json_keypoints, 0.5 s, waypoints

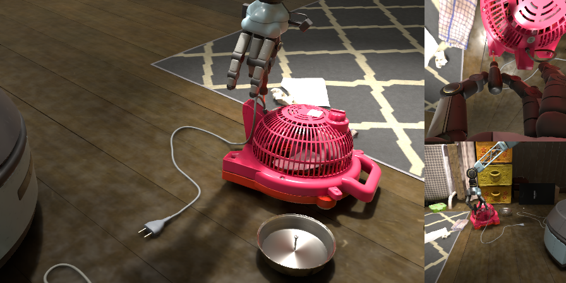R 823 259 213, -4 5 -100, -63 -78 -1, 19, tips 0 -24 174, 30 97 175, 0 19 177, -30 94 176. Camera 544 -824 707, 12 84 -53, 99 -14 1
{"arm": {"points": [828.1, 252.5, 332.7, 835.6, 273.8, 213.2, 811.2, 243.6, 212.6], "thumb": [0.0, -23.6, 174.5], "index": [30.3, 97.0, 174.8], "middle": [0.0, 18.6, 176.5], "ring": [-30.3, 94.0, 176.2]}}

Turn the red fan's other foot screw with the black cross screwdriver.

{"arm": {"points": [836.9, 264.0, 329.7, 826.2, 270.3, 209.8, 830.5, 246.4, 210.6], "thumb": [0.0, -9.3, 170.1], "index": [30.3, 94.0, 176.2], "middle": [0.0, -4.4, 166.5]}}
